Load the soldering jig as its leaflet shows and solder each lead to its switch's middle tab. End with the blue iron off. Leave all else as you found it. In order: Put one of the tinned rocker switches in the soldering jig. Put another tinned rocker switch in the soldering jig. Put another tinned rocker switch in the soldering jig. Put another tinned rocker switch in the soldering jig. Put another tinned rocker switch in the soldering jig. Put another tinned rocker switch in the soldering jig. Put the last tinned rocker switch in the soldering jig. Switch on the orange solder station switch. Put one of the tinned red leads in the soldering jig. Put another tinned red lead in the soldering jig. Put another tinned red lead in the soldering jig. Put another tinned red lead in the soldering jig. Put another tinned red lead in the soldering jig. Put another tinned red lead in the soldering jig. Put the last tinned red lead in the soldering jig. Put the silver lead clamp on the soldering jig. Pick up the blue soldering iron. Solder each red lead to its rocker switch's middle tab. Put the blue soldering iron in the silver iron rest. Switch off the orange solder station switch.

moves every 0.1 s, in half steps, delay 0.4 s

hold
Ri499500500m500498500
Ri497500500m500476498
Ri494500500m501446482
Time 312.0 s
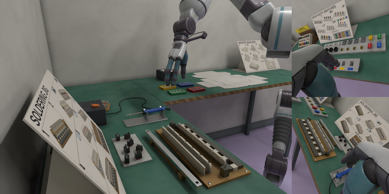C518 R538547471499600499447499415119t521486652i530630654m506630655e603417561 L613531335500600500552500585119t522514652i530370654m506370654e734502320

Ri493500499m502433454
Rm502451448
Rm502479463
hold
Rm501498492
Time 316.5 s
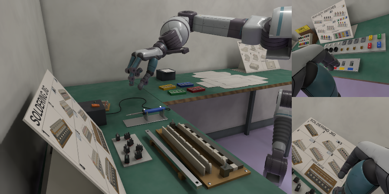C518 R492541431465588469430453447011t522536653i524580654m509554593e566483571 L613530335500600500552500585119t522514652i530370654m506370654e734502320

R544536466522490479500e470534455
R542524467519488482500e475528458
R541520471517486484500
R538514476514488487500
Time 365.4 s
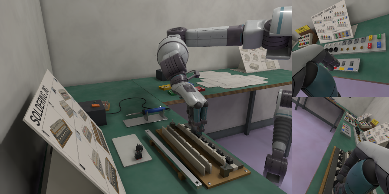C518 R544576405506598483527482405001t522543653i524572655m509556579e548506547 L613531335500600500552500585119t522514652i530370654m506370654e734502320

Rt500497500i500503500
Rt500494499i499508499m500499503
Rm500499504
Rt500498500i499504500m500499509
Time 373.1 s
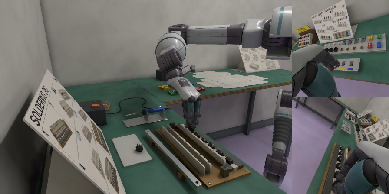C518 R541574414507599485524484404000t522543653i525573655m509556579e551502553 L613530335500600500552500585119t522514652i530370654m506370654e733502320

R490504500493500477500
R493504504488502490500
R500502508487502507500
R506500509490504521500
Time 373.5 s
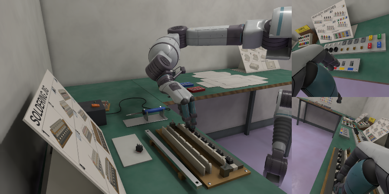C518 R540575413529594484521477405000t522543653i525573655m509556579e550504550 L613531335500600500552500585119t522514652i530370654m506370654e734502320

R511500504498504527500
R510502500506502529500
R509504496512500526500
R507504494513500522500
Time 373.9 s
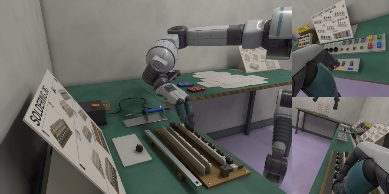C518 R539576414531592476520469407001t523543653i525573655m509556579e550505551 L613531335500600500552500585119t522514652i530370654m506370654e733502320

R505502495510500516500
R505502497506500511500
R502500500504500507500
R502500500
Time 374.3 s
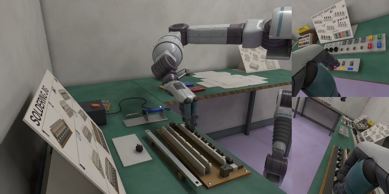C518 R540576414513597481524478405000t523543653i525573655m509556579e551501554 L613531335500600500552500585119t522514652i530370654m506370654e734502320

hold
hold
Rt501513496i501488496
Rt500504499i500496499
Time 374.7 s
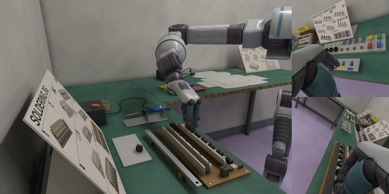C518 R541577414505599485525485404000t523543653i525573655m509556579e551502553 L613530335500600500552500585119t522514652i530370654m506370654e733502320

Rt500499500i501500500
Ri501500500
Rt500499500i500501500
hold
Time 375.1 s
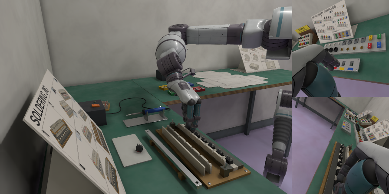C518 R541577414505599485525484404001t522543653i524573655m509556579e551502553 L613531335500600500552500585119t522514652i530370654m506370654e733502320

Rt500497500i499503500
Rt500495499i499505499m500499503
Rt500495500m500498505
Ri499503500m500499509
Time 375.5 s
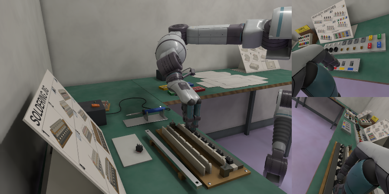C518 R541577414505599485525484404004t522541653i524575655m509556579e551502553 L613531335500600500552500585119t522514652i530370654m506370654e733502320

R500498500m500501506
R500484500500502500500t499500500m500500504
R496468499500508498500m500500503
R484462493499526496500m499500503
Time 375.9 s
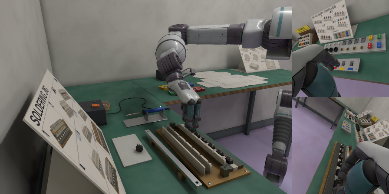C518 R541577414505599485525484404010t522537653i524579654m509554583e551502553 L613531335500600500552500585119t522514652i530370654m506370654e733502320

R473466487499544496500
R470478484499552494500m500500503
R470488484499554494500
R468496484499554494500
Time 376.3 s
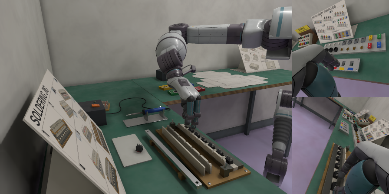C518 R540573413505599485520484403011t521536653i523580655m509554589e551501554 L613531335500600500552500585119t522514652i530370654m506370654e733502320

R470500484499554494500
R470500482499556494500
R467498480499560494500
R463498481499564494500
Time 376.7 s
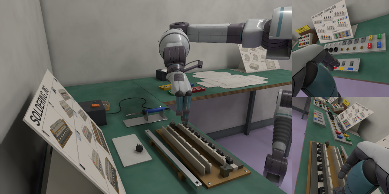C518 R533568410504599483482484403011t521536653i523580655m509554592e552499555 L613531335500600500552500585119t522514652i530370654m506370654e733502320

R461500482499564494500
R463500481499564494500e478534454
R465498479499564494500e475536442
R465498479501564496500e473538432
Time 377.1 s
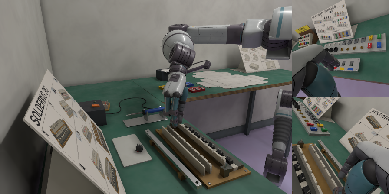C518 R525568406502598481438486423011t521536653i523580655m509554592e550503551 L613530335500600500552500585119t522514652i530370654m506370654e733502320

R463502479501562496500e474540426
R463500479501562494500
R465500481503564493500
R465500481503564493500
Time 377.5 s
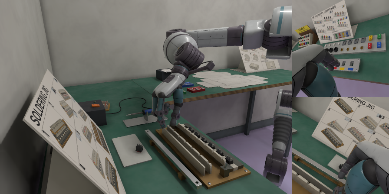C518 R518568403499598479412489454011t521536653i523580655m509554592e547508544 L613531335500600500552500585119t522514652i530370654m506370654e734501320

R465500479503564493500
R465500479501564494500e487534402
R465504479503562493500e490526406
R470510484503550495500
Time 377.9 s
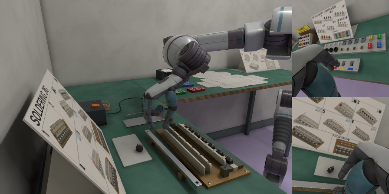C518 R510567399495598480400495499011t521536653i523580655m509554592e542516528 L613530335500600500552500585119t522514652i530370654m506370654e733502320

R483520489503532497500
R493522495502516500500
hold
R500504500
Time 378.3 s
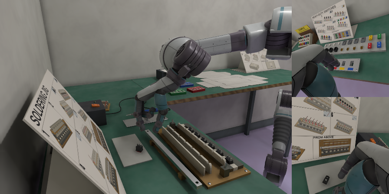C518 R502568395492598483409501542011t521536653i523580655m509554592e539523509 L613531335500600500552500585119t522514652i530370654m506370654e733502320

hold
hold
R490504492
R480510484
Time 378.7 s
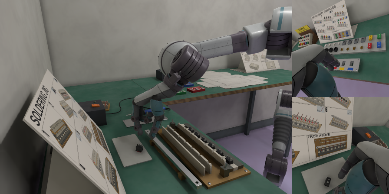C518 R501571394491598484415501552011t521536653i523580655m509554592e539526502 L613530335500600500552500585119t522514652i530370654m506370654e733502320

R475520481
R477528480
R485530489
R493526497
R500514500
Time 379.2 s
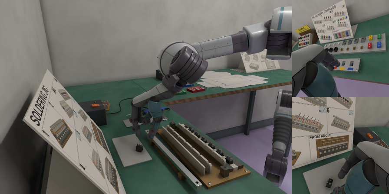C518 R498572393491598485414501552011t521536653i523580655m509554592e539527500 L613530335500600500552500585119t522514652i530370654m506370654e734502320

hold
hold
hold
Rt500501500i500498500
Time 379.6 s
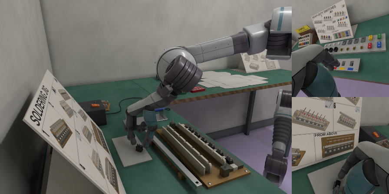C518 R495578390492599485414501552011t521536653i523580655m509554592e539529498 L613531335500600500552500585119t522514652i530370654m506370654e733502320

Rt500505500i500495500
hold
Rt500504500i501495500
Rt500504500i501495500
Rt500504500i501495500
